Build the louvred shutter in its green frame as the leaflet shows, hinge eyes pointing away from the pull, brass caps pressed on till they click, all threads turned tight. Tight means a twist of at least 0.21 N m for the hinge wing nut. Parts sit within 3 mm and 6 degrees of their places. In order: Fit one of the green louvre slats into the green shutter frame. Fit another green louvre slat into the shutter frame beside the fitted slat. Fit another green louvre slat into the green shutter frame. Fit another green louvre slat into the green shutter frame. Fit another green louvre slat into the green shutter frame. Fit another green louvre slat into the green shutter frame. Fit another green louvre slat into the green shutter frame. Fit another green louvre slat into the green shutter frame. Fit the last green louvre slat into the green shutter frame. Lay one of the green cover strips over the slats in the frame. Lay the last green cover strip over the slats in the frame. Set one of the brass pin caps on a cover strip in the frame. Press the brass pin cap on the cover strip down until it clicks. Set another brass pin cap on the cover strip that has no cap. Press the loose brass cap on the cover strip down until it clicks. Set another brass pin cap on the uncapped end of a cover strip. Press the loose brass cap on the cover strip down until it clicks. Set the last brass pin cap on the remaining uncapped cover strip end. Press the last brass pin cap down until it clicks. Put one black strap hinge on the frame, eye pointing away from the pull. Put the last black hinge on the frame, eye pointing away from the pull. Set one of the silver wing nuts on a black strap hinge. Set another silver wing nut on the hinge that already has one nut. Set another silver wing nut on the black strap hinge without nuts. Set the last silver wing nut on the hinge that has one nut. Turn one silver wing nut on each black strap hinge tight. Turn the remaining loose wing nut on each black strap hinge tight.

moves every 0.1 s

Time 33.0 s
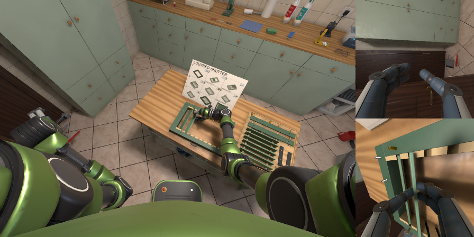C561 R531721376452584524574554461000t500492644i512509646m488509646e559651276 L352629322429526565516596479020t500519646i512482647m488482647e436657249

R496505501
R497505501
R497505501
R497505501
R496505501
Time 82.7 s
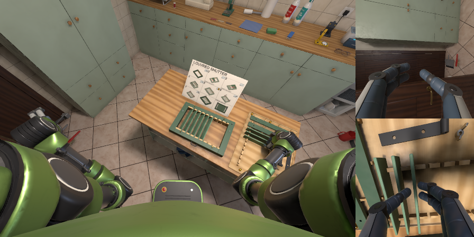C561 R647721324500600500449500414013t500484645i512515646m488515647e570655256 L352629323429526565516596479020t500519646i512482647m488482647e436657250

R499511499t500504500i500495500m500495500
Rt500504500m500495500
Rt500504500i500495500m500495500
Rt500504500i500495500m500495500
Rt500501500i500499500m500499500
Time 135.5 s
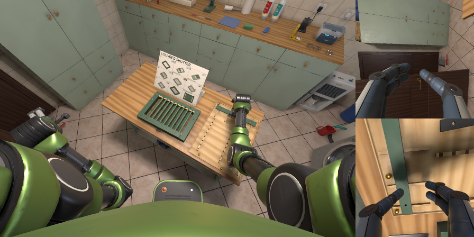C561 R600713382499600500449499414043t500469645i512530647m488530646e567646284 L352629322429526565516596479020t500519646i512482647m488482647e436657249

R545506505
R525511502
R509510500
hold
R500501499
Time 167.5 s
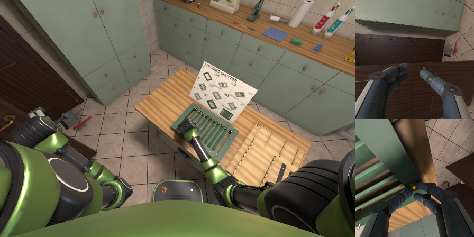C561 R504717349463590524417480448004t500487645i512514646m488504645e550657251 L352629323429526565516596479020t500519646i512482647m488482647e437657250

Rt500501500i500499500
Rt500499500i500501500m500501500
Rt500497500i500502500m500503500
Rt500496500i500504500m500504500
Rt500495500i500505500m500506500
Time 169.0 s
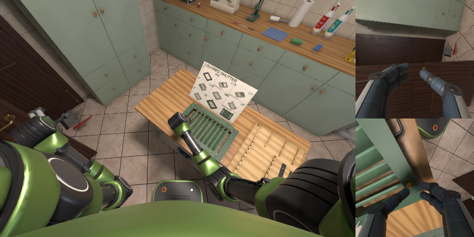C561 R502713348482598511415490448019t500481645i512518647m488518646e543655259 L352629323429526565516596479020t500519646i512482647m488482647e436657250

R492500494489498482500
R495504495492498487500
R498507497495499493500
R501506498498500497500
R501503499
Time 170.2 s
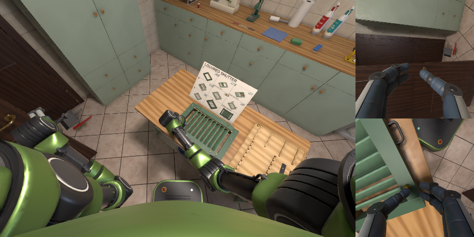C561 R500715346500600501415501447018t500482645i512518647m488518646e536652267 L352629323429526565516596479020t500519646i512482647m488482647e437657250

R500513498
R500515498
R500516498t500497502
R499517498
R499518497t500496503
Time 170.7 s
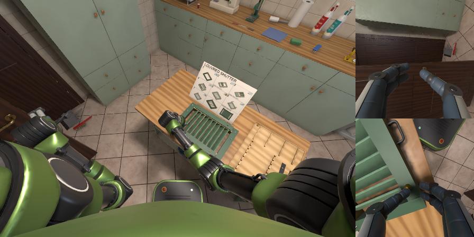C561 R499715347502600502415502447018t500482644i512518647m488518646e535652269 L352629323429526565516597480020t500519646i512482647m488482647e436657251

hold
Rt500496504
Rt500496504
Rt500495504
Rt500495504
R499519498
Rt500495505
hold
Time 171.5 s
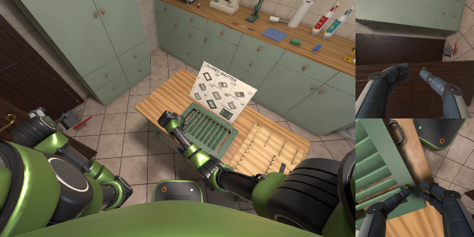C561 R499715348503600502415503447019t500482645i512518647m488518646e534652269 L352629323429526565516597480020t500519646i512482647m488482647e436657251

R500517498
R500509498t500494504
R502500498
R511489500498500504500
R526482502500501504500
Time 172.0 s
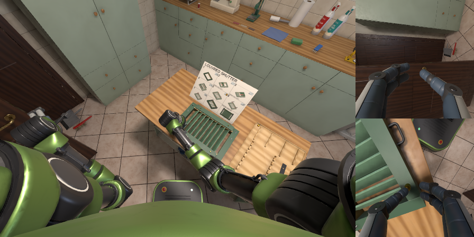C561 R501713346501600501415501447023t500477649i512518647m488518646e536652266 L352629323429526565517596479020t500519646i512482647m488482647e437657249

R549482505502502505500t500499500
R569490505503503506500t500503497
R581497506504503507500t500504497
R585500508504504507500
R585501509504504506500
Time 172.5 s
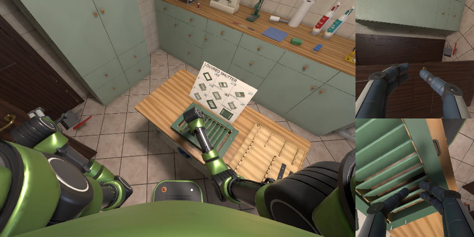C561 R531710350491599505413495451020t500480646i512518647m488518646e548656258 L352629323429526565516596479020t500519646i512482647m488482647e436657250

R585502510505504505500
R585502509505504505500
R586502508505504505500
R586501508505504505500
R586501509505504505500
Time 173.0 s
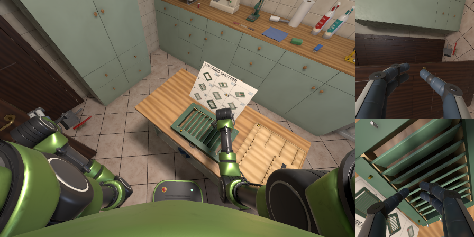C561 R568710354482598512411490456020t500480646i512518647m488518646e554657253 L352629323429526565516596479020t500519646i512482647m488482647e436657250

R586501510505504505500
R586501510505504505500
R585501509505504505500
R585501509505504505500
R585501509505504504500
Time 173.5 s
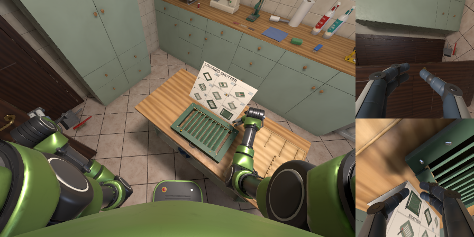C561 R601711359475595519410485459020t500480646i512518647m488518646e563655262 L352629323429526565516596479020t500519646i512482647m488482647e436657250

R585501509505504504500
R585501508505504504500
R584501508506504505500
R578501507505504504500
R567503506504504503500
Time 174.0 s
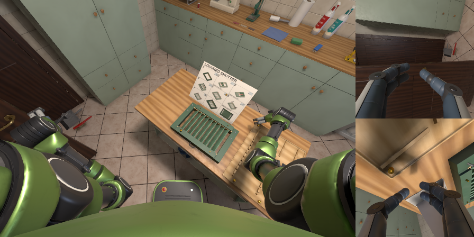C561 R640712364469591529409480463020t500480646i512518647m488518646e582646276 L352629322429526565516596479020t500519646i512482647m488482647e436657249

R544509504503503502500
R523514502
R507512500
R501506499
hold
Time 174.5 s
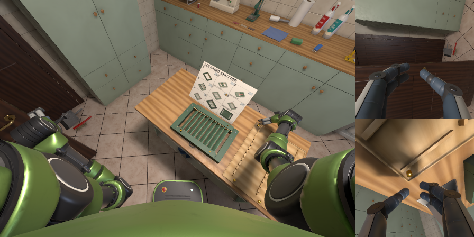C561 R649716365468590531409479465020t500480646i512518647m488518646e592639282 L352629322429526565516596479020t500519646i512482647m488482647e436657249

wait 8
R499499499
hold
hold
R498505499
R498511500
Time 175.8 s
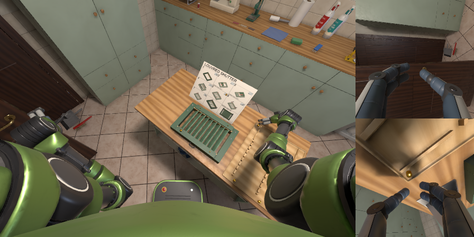C561 R649717365468590531409480465020t500480646i512518647m488518646e592639282 L352629322429526565516596479020t500519646i512482647m488482647e436657249

R498518500
R498521500
R499520500
R499516500
R499509499
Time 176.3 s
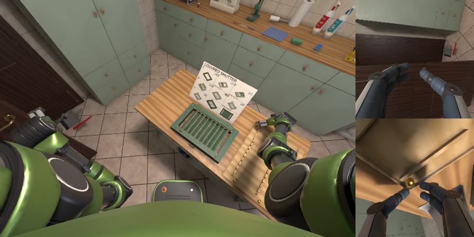C561 R648725365468590531409480465020t500480646i512518647m488518646e595636285 L352629322429526565516596479020t500519646i512482647m488482647e436657249

hold
R497500496
R494500494
R491500492
R490498492
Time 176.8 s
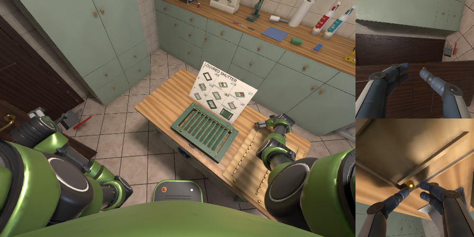C561 R647727364468590531409480465020t500481646i512518647m488518646e593638283 L352629322429526565516596479020t500519646i512482647m488482647e436657249

R490499492
R492498493
R495495495
R499491498
R502488501
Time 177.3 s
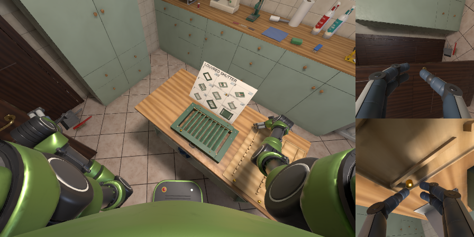C561 R644726362468590531409480465020t500481646i512518647m488518646e589642280 L352629322429526565516596479020t500519646i512482647m488482647e436657250

R503489501
R502492500
hold
hold
hold
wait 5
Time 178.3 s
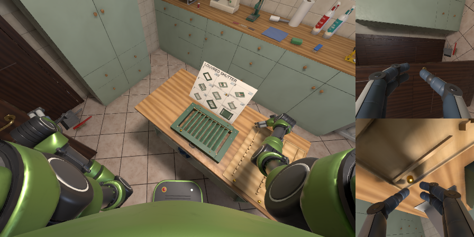C561 R645723362468590531409480465020t500481646i512518647m488518646e589642279 L352629322429526565516596479020t500519646i512482647m488482647e436657249

R502504499
R503510499500501499500
R503515499
R501516499
R500511499500500500500
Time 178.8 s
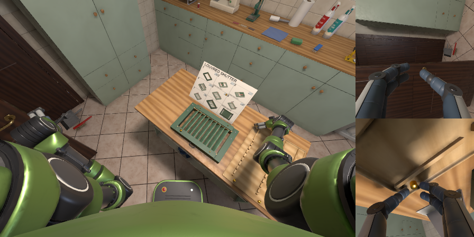C561 R646728362469590531408480466020t500481646i512518647m488518646e591640281 L352629322429526565516596479020t500519646i512482647m488482647e436657249

hold
Rt500499500
Rt500503500i500496500m500496500
Rt500504500i500495500m500495500
Ri500495500
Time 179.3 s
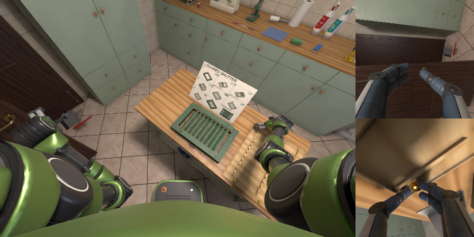C561 R646728362469590531408481466014t500484645i512516647m488515647e592639282 L352629322429526565516596479020t500519646i512482647m488482647e436657250

Rt500504500i500495500m500495500
Rt500499500i500499500m500495500
Rm500495500
Ri500500499m500495500
Rm500495500
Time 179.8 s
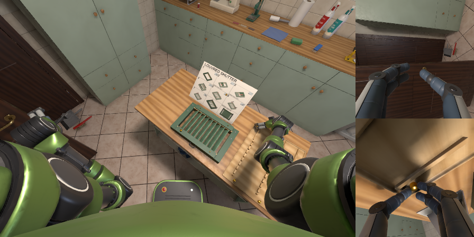C561 R646728362469590531408480466009t500485645i512514647m488508647e592639282 L352629322429526565516596479020t500519646i512482647m488482647e436657250

Rt500501500i500498499m500499499
Rt500504499i500495499m500498499
Rt500508497i500492498m500496497
Rt500508497m500495498
R499498498t500506498m500497499
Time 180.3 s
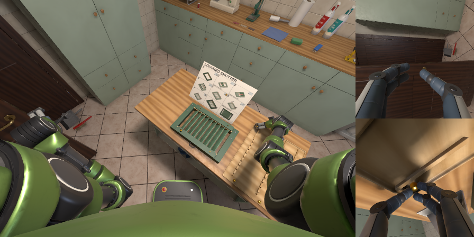C561 R646728362469590531408480466003t500488644i512513647m488503644e592639282 L352629322429526565516596479020t500519646i512482647m488482647e436657250

R499491498t500504499
R499480499t500502500i500493498m500501501
R500462500t500501500i500495498m500503501
R495450500
R473456499500503500500
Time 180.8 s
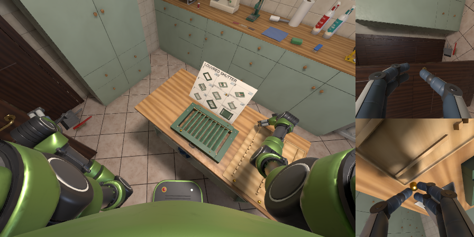C561 R645716362469590531408481466005t500487645i512513647m488505645e588643278 L352629322429526565516596479020t500519646i512482647m488482647e436657249

R447470499500506500500t500503499m500500499
R427486502500507500500t500504498i500495498m500499499
R419493505t500505498i500494498m500498499
R418498509500501501500t500506498i500493498
R419499512500498501500i500492497m500497499
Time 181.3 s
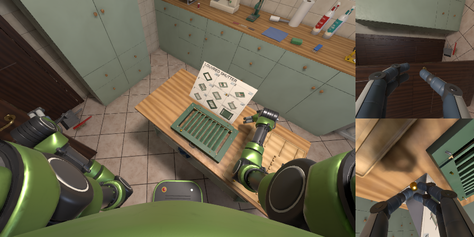C561 R614710364472590533406481472003t500488644i512513647m488503644e570652268 L352629322429526565516596479020t500519646i512482647m488482647e436657250

R420500517500494501500t500506498i500491497
R421500520500490501500t500505498m500499500
R422500523500486501500t500504498i500492497
R423499527500483501500t500505498i500491497
R425499531500479501500t500506498m500499500
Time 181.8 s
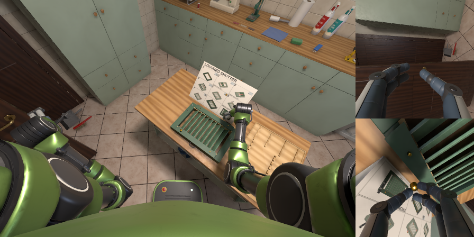C561 R583711373467590528411480458002t500488644i512513647m488502644e561654267 L352629323429526565516596479020t500519646i512482647m488482647e436657250

R426499534500476501500i500490497
R428500537500472501500
R431499540501469500500t500506498i500489496m500499500
R438498541501468500500
R447499537501470500500
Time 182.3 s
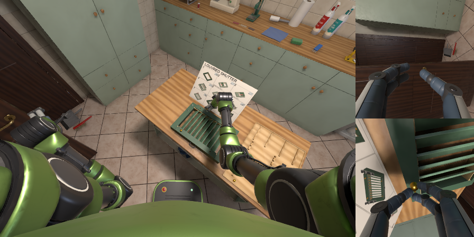C561 R552711389459590512436480426001t500488644i512513647m488501644e557648283 L352629322429526565516596479020t500519646i512482647m488482647e436657249

R462502528501478501500
R477505517500486501500
R490505508500493501500
R497502502t500505498i500490496
R500500500501499500500t500502499i500492497m500502501
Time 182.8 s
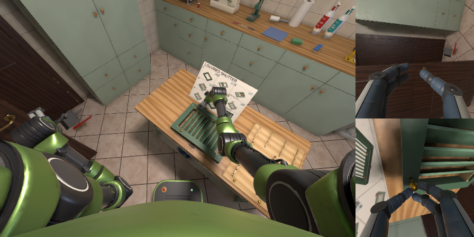C561 R541712396456590502454480414001t500488644i512513647m488501644e555641295 L352629322429526565516596479020t500519646i512482647m488482647e437657249

Rt500501500i500493498m500503502
Rt500502500m500503501
Ri500494498
Rt500504499
hold
hold
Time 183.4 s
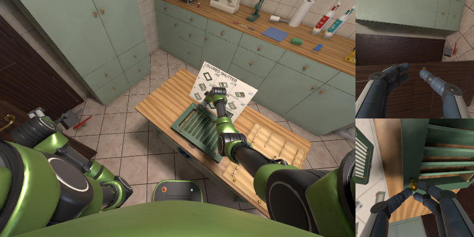C561 R541712397456590503454480413004t500486645i512512647m488504645e555641295 L352629322429526565516596479020t500519646i512482647m488482647e436657249

hold
hold
R501499498
hold
hold
R501499499
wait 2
R500500499
R499501499
R499502499
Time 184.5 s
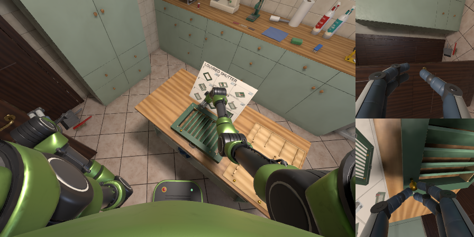C561 R541713396456590503454480413004t500486645i512512647m488504645e555641295 L352629322429526565516596479020t500519646i512482647m488482647e436657249

R499504499
R500505499
R500506499
R501506499
R501507499
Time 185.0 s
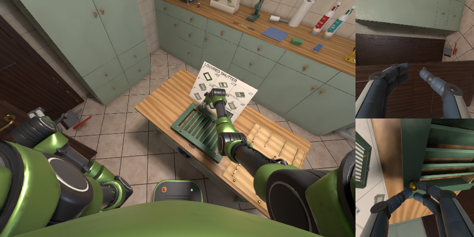C561 R541715396456590503454480413004t500486645i512512647m488504645e555641295 L352629322429526565516596479020t500519646i512482647m488482647e436657249

R501506499
hold
R500501499
hold
hold
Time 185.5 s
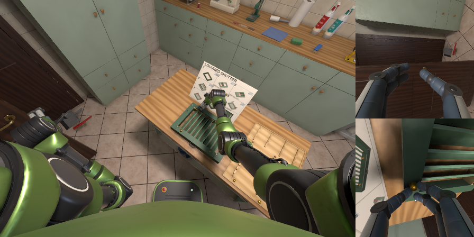C561 R541717396456590503454480413004t500487645i512512647m488504645e555640296 L352629322429526565516596479020t500519646i512482647m488482647e436657249

Rt500503499i500496499
Rt500501500i500499500
Rt500499500i500501500m500501500
Rt500497500i500502500m500503500
Rt500496500i500503500m500504500
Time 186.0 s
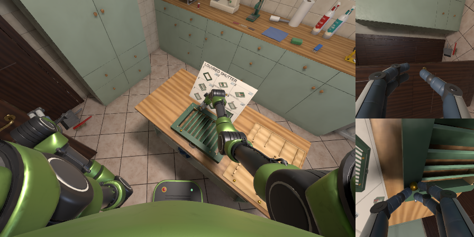C561 R541717397456590503454480413007t500485646i512514648m488504645e555640296 L352629322429526565516596479020t500519646i512482647m488482647e436657249

Rt500495500i500504500m500506501
Rt500496500i500504499m500511501
Rt500498500m500510501
hold
hold
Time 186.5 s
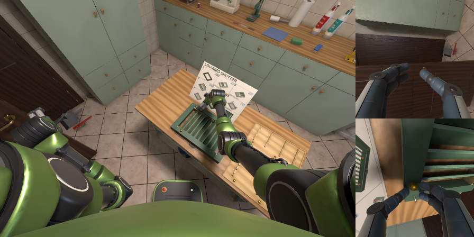C561 R541717396456590503454480413019t500481646i512518647m488516646e555640296 L352629322429526565516596479020t500519646i512482647m488482647e436657249

R501497499m500502500
R501491499
R500485498500500498500
R498485496500499491500
R496490492499498483500
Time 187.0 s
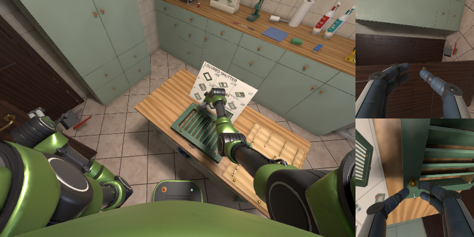C561 R541714396458591503454481413020t500481646i512519647m488518646e554642294 L352629322429526565516596479020t500519646i512482647m488482647e436657249

R495494491499498478500
R495497490499498476500
R495500490499498476500
R496501491499498478500
R497504494499499484500
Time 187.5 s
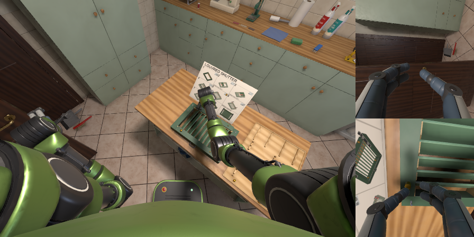C561 R539713392492600500453497412020t500481646i512519647m488518646e547643292 L352629322429526565516596479020t500519646i512482647m488482647e437657249

R499507496
R500506498500500497500
hold
hold
hold
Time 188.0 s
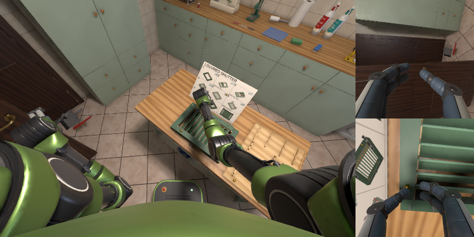C561 R539714392500600500453500412020t500481645i512519647m488518646e545643292 L352629322429526565516596479020t500519646i512482647m488482647e437657249

R500504498
R500506498
R500509498
R500512497
R500514496t500498501
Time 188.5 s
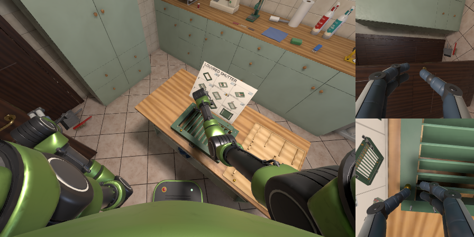C561 R539715393501600501453502412018t500483644i512519647m488518646e545642293 L352629323429526565516596479020t500519646i512482647m488482647e437657250

R499516496
R499518495t500496502
R499520494t500495503
R498521494t500494504
R498522493t500493504
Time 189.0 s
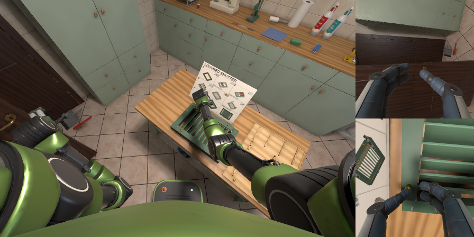C561 R540716394501600503453504412016t500485643i512519647m488518646e545642295 L352629323429526565516597480020t500519646i512482647m488482647e437657251

Rt500491505
R498522493
Rt500490506
Rt500489506
Rt500488506
Rt500487506
R498519494t500486506
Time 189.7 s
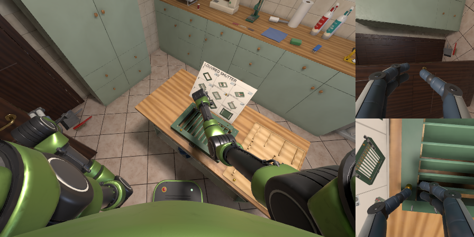C561 R540715395502600504452504412016t500484644i512519647m488518646e545642295 L352629323429526565516597480020t500519646i512482647m488482647e437657252

R498512494t500488506i500499500
R499501494t500497502i500498500m500499500
R500488493496499502500t500506498i500493498m500494498
R501484485t500501499i500499500m500499500
R503484472t500501499
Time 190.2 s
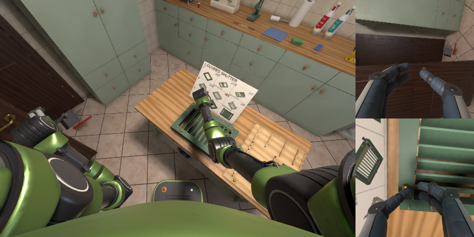C561 R539712390501600501453501412013t500484645i512515646m488515645e545644289 L352629322429526565516596479020t500519646i512482647m488482647e436657249

R504491463i500502501
R503495465m500501501
R502498477
hold
hold
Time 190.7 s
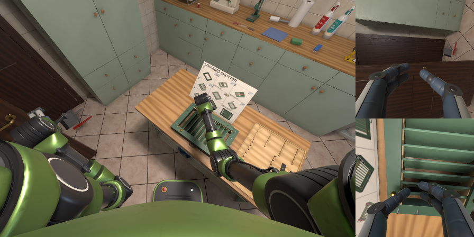C561 R540710379500600500453500412017t500482645i512516647m488517647e547650279 L352629323429526565516596479020t500519646i512482647m488482647e436657250

hold
hold
hold
B500500497
B500500488
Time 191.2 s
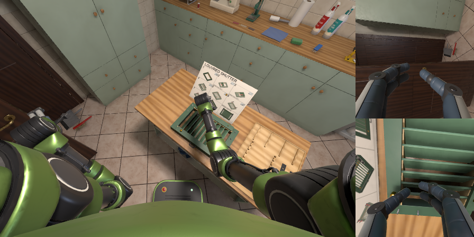C561 R540710379500600500453500412017t500482645i512517647m488517647e547650278 L352629322429526565516596479020t500519646i512482647m488482647e437657249

B500500475
B500499462
B500499452
B500499443
B500499435
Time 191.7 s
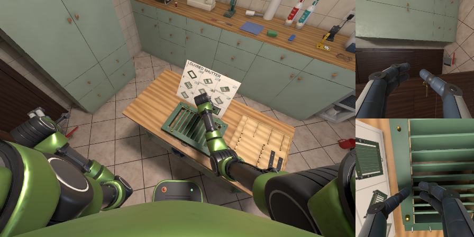C561 R540710379500600500453500412017t500482645i512517647m488517647e547650278 L352629322429526565516596479020t500519646i512482647m488482647e437657249

B500499429
B500499425
B499499423
B499499423
B500499426
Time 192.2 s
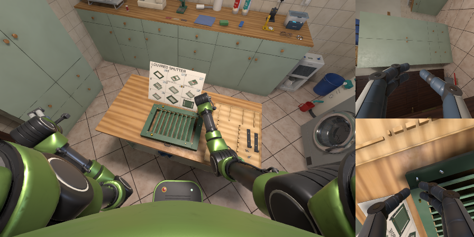C561 R540710379500600500453500412017t500482645i512517647m488517647e547650278 L352629322429526565516596479020t500519646i512482647m488482647e437657249

B500499431
B500499438
B500499446
B500499456
B500500467
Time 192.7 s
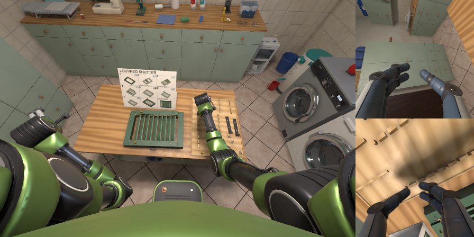C561 R540710379500600500453500412017t500482645i512517647m488517647e548650277 L352629322429526565516596479020t500519646i512482647m488482647e437657250

B500500480
B500500492
hold
hold
R504500492500504500500
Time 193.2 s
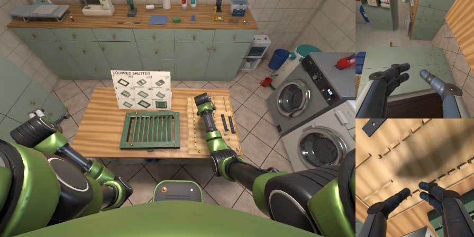C561 R540710379500600500453500412017t500482645i512517647m488517647e547650278 L352629322429526565516596479020t500519646i512482647m488482647e437657249

R509500484500510500500
R517501470500518500500
R523501459499526500500
R529501447499534501500
R533502440499539501500
